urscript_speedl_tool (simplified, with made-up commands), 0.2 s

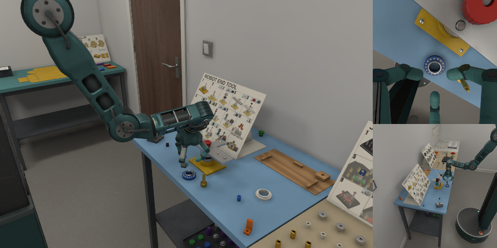R 1 613 924, -1 100 0, 61 0 -79, 46, tips 0 -31 137, 27 16 137, -28 16 137. Base. Camera 1529, -1 44 90, 100 2 0

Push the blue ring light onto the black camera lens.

speedl(in_tool([-0.002, 0.005, 0.092, -0.04, 0.01, -0.04]), a=5)
rq_move(175)
set_thumb([0.000, 0.000, 0.000])
set_index([0.000, 0.000, 0.000])
set_middle([0.000, 0.000, 0.000])
set_base([0.000, 0.000, 0.00])
